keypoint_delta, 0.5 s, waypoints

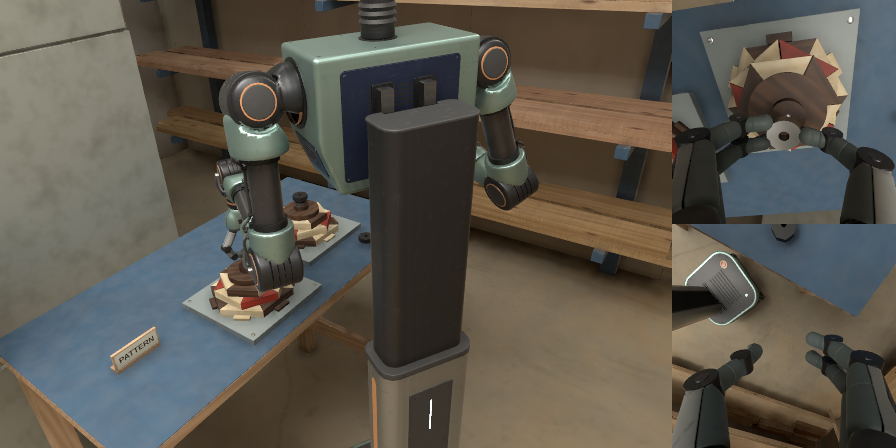R 218 701 1375, -1 100 0, 13 0 99, 48, tips 0 -33 146, 12 32 147, -12 32 147. L -271 739 1144, 0 100 0, -72 0 -69, 26, tips 0 23 129, 12 -19 131, -12 -20 131. Base. Camera 883, -3 50 87, 100 6 0

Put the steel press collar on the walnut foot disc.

R500500500499500495500500504t500501500i500500500m500500500 L498500499511499511490499491t500495499i500505497m500506498 B500500500
